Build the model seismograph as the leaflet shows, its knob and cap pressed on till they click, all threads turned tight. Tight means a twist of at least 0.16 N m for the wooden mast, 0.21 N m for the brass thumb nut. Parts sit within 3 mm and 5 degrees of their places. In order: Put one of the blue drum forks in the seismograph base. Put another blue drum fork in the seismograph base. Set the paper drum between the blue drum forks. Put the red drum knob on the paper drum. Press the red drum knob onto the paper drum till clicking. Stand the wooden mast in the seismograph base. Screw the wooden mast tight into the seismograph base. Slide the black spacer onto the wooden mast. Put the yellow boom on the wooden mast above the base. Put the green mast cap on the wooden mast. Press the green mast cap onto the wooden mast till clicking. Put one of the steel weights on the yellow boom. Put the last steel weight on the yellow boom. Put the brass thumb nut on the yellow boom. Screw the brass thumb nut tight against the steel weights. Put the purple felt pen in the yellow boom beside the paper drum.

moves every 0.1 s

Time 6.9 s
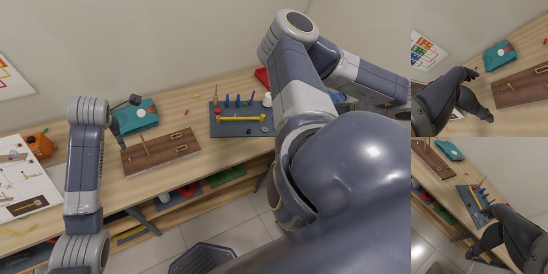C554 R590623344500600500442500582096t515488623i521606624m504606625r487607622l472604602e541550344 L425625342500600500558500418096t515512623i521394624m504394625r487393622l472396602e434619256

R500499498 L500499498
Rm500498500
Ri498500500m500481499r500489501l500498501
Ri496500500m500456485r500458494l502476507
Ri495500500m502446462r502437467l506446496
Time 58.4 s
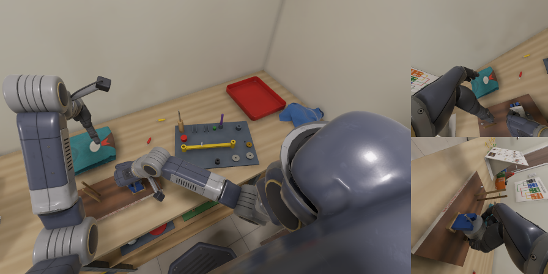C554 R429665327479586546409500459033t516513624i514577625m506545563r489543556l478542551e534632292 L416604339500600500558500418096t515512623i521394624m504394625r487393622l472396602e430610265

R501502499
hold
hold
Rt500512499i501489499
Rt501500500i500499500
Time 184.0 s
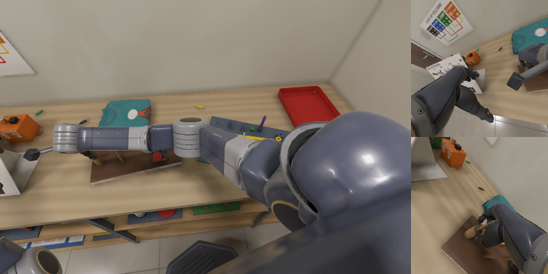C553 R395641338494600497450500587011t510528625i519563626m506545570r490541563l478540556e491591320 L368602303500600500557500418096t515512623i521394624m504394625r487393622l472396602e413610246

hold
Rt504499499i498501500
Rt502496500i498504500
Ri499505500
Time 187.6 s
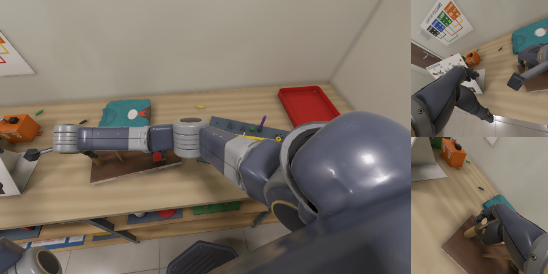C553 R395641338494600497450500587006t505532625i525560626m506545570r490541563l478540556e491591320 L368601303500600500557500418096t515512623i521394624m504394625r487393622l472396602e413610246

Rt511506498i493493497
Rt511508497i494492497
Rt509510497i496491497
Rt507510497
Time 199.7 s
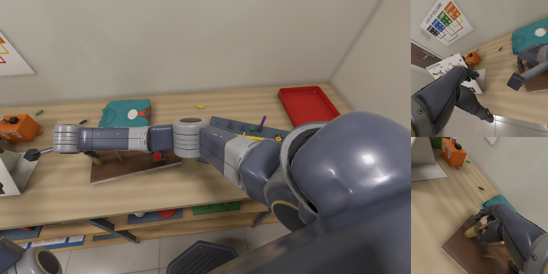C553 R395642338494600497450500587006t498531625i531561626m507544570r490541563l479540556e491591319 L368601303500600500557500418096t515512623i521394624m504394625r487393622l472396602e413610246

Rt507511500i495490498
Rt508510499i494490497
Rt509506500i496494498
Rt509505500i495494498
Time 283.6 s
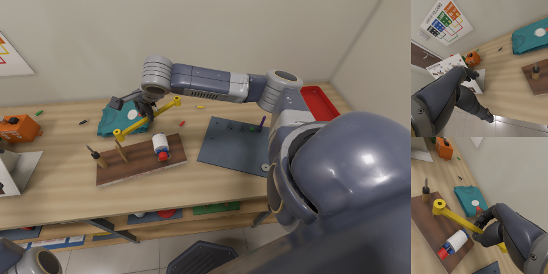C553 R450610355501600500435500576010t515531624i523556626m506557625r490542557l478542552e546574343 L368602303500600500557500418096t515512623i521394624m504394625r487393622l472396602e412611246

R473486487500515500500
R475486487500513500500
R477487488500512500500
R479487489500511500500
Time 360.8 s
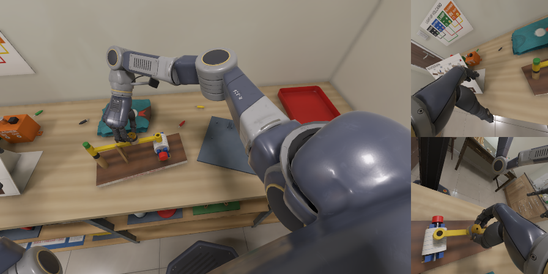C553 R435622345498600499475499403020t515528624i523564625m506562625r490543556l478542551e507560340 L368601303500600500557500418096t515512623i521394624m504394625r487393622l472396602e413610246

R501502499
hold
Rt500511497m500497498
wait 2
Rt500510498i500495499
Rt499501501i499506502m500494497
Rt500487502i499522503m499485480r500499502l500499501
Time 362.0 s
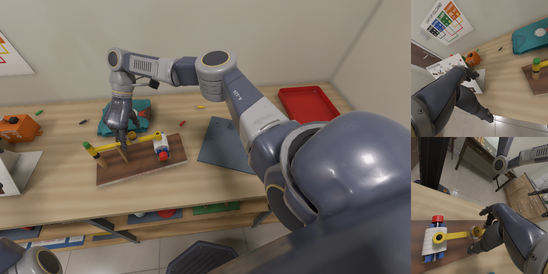C553 R435623345498600499475499403063t515495625i519602625m506544581r490540562l478540556e507561340 L368601303500600500557500418096t515512623i521394624m504394625r487393622l472396602e413610246

Rm500500494l500500502
Rm500499497r500500502
hold
Rl500500501e498507498
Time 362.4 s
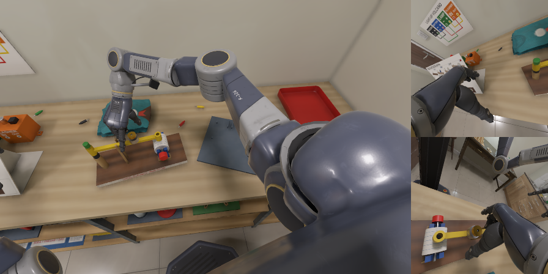C553 R435623345498600499475499403072t515488623i516606624m506544575r490540566l478540558e507561340 L368601303500600500557500418096t515512623i521394624m504394625r487393622l472396602e413610246

Re498513498
Re499518497
Re496518497
Re497518495
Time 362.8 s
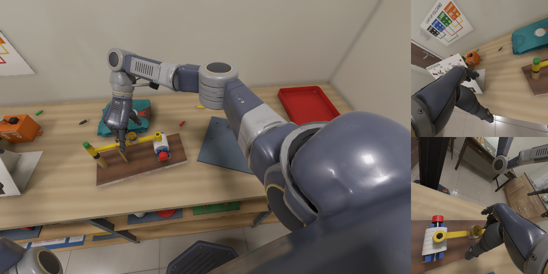C553 R437620343498600499475499403072t515487623i516606624m506544575r490540566l478540559e509565337 L371599301500600500558500418096t515512623i521394624m504394625r487393622l472396602e415608244

Re496518494
Rl501499501e494515494
Re493514493
Re493515492
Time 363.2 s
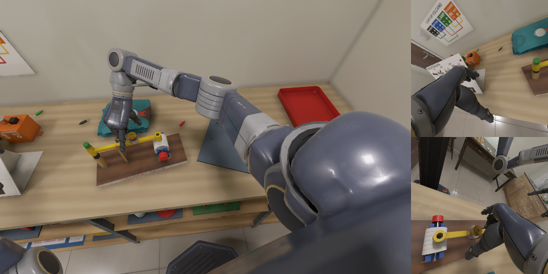C553 R437621343498600499475499403072t515487623i516606624m506544575r490540566l479539559e508572335 L371599301500600500558500418096t515512623i521394624m504394625r487393622l472396602e416608243

Re491514492
Re491513491
Re490511491
Re489510490
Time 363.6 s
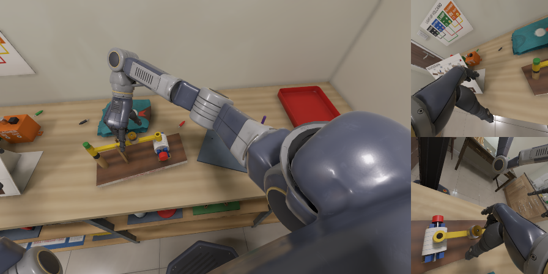C553 R435624345498600499475499403072t515487623i516606624m506544575r490540566l479539560e503582333 L368602303500600500557500418096t515512623i521394624m504394625r487393622l472396602e413611246

Re489509490
R501499498500499500500t500506502i500495502e489506491
R501499499500496500500t500512502i500488502e490498495
R501499499501493500500t500511501
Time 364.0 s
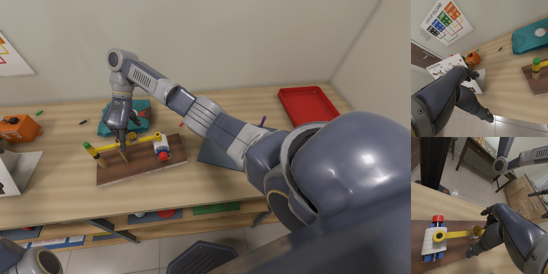C553 R437621343498600499478498402063t515493625i516599626m506544575r490540566l479539560e502582328 L371599301500600500558500418096t515512623i521394624m504394625r487393622l472396602e416608244

R501499499501490500500t499511500i499488500
R501499499500487500500t499509499i499490499
R501499499500484499500t500510500i500490500
R501498499501482499500t500512500i500488500
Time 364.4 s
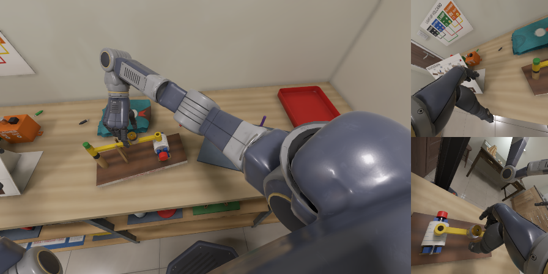C553 R435624345499600499497499400042t515507624i515585625m506544575r490540566l479539560e493578329 L368602303500600500557500418096t515512623i521394624m504394625r487393622l472396602e413611246

R501498499501481499500t500511500i500489500
R502498498501483500500t500509500i500495500
R504498496501486501500t500502500i500497500
R505499497501489500500t500502500
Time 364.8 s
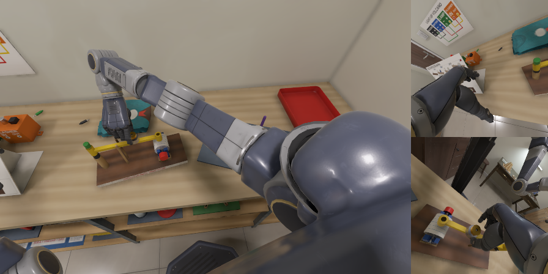C553 R438620343499600500523500403027t515518625i515576626m506544575r490540566l479539560e488567323 L371599301500600500558500418096t515512623i521394624m504394625r487393622l472396602e416608244

R504500498501493500500i500495499m500500499
R502499498501496501500t501500500i500499500m500500499
R502499498501498501500t500501500m501500500
Rm500500501
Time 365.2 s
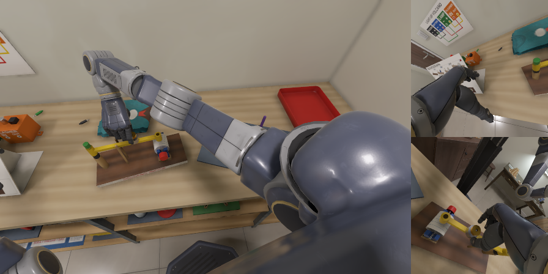C553 R437620343499600501531502405025t515518625i515574625m506543574r490540566l479539560e486565322 L371599301500600500558500418096t515512623i521394624m504394625r487393622l472396602e416608244

R503500498
hold
Rt500506500i500495500
hold
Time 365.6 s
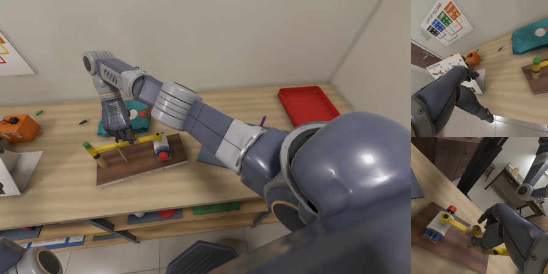C553 R438620343499600501531502405020t515522625i515572626m506543574r490540566l479539560e487566322 L371599301500600500558500418096t515512623i521394624m504394625r487393622l472396602e416608244

Rt500505500i500494500
Rt500505500i500494500
Rt500505500i500494500
Rt500505500i500494500
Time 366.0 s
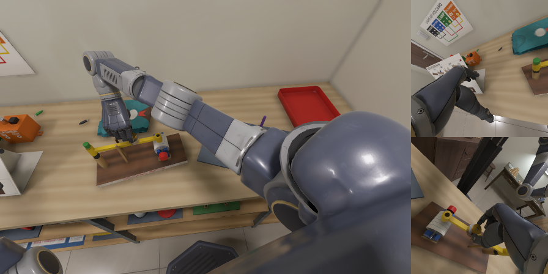C553 R438620343499600501530502405013t515527625i515566626m506543574r490540566l479539560e487566322 L371599301500600500558500418096t515512623i521394624m504394625r487393622l472396602e416608244

Rt500503499i500496499
Rt501507498i501492498m500500497r500500498l500500498
Rt500509497i501491497r500500497l501500497
Rt500511497i501490497m500500497r500500497
Rm500500497r500500497l501501497
Rt501510498m500500497r500500497
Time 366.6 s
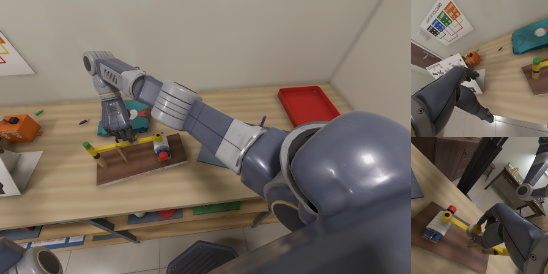C553 R435623345499600501530502405012t515527624i515564625m506544571r490540563l479539556e484569324 L368602303500600500557500418096t515512623i521394624m504394625r487393622l472396602e413611246

Rm500500497r500500497l500500498
Rm500500497r500500497l500500498
hold
Rm500500497r500501497l500501498
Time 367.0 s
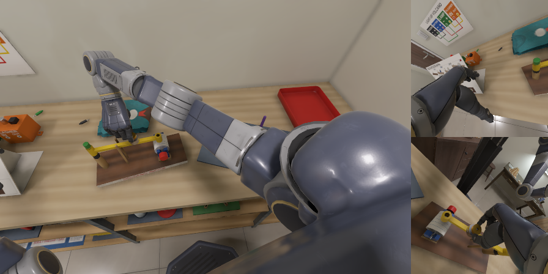C553 R435623345499600501530502405012t515527624i515564625m506544567r490540559l479540553e484569324 L368602303500600500557500418096t515512623i521394624m504394625r487393622l472396602e413611246

hold
Rm500500497l500501498
Rm500501498r500501499l500501499
hold
hold
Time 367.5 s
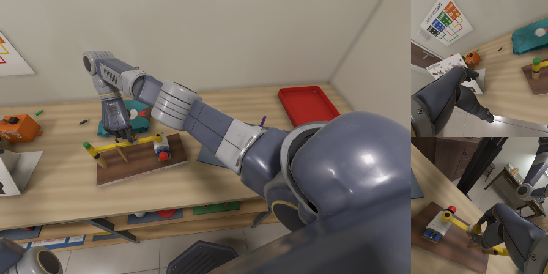C553 R435623345499600501530502405013t515527624i515564625m506545563r490542557l478541551e484569324 L368602303500600500557500418096t515512623i521394624m504394625r487393622l472396602e413611246

Rm500501499r499501499
Rm500500501r500500501
Rt500502499i500498499l500500501
Rt500495500i500505500m500499503r500499502l500499502
Rt497496500i502504500r500499502
Rt491498500i508502500m500500503r500499503l501499502
Rt486503500i513496500
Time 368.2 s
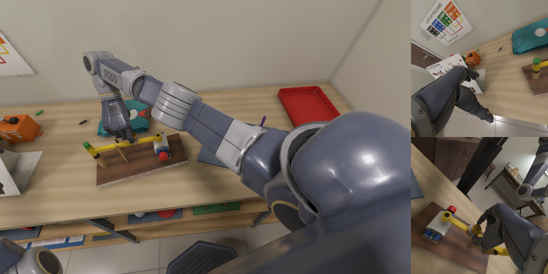C553 R438620343499600501530502405018t511523624i518568625m506544566r490540559l478540553e487566322 L371599301500600500558500418096t515512623i521394624m504394625r487393622l472396602e416608244

Rt486507500i514493500m500500502r500500502l501500502
Rt492508500i508492500l500500501
Rt500509500i501492499m500500501r500500501l500500501
Rt506511500i495490498m500500501r500500501
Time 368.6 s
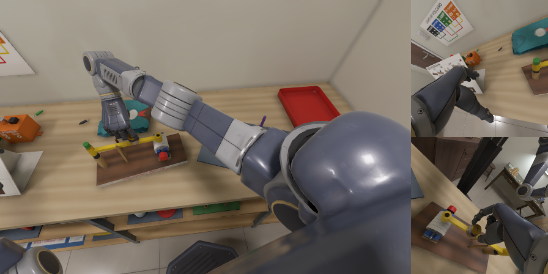C553 R438620343499600501530502405006t499531625i531560625m506544568r490540561l479540555e487566322 L371599301500600500558500418096t515512623i521394624m504394625r487393622l472396602e416608244

Rt508510499i494490497
Rt509506500i495493498m500500501
Ri495494498r500500501l500500501
Rt510505499i495494497
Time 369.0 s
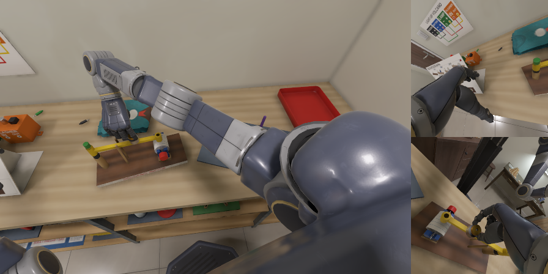C553 R435623345499600501530502405004t501533625i528559626m506544569r490540562l479540556e484569324 L368602303500600500557500418096t515512623i521394624m504394625r487393622l472396602e413611246

Rt510505498i494494497
Rt511505498i493494497
Rt512506498i494494497m500500501
Rt511508498i494493498
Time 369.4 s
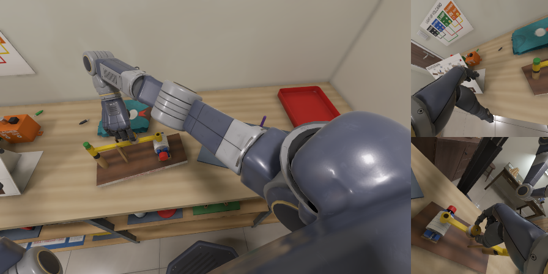C553 R435623345499600501530502405010t507528624i521562625m506544570r490540563l478540556e484569324 L368602303500600500557500418096t515512623i521394624m504394625r487393622l472396602e413611246

Rt511509498i496493498
Ri497492498
Rt504498500i498503500
Rt502495500i499506500
